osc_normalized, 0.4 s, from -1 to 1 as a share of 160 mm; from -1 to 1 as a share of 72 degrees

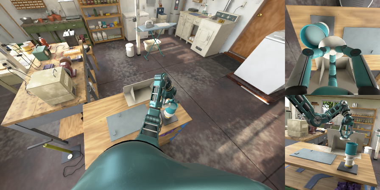R 464 -301 1103, 0 2 -100, 35 94 2, 16, tips 0 -17 151, 15 9 152, -13 8 152. Base. Camera 104 -20 1713, 60 -16 -78, -26 -97 0

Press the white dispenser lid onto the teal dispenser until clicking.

[-0.073, -0.316, -0.007, -0.005, 0.000, -0.102, 0.98, 0.000, 0.000, 0.000, 0.000, 0.000, 0.000, 0.000, 0.000, 0.000, 0.000, 0.000, 0.000]
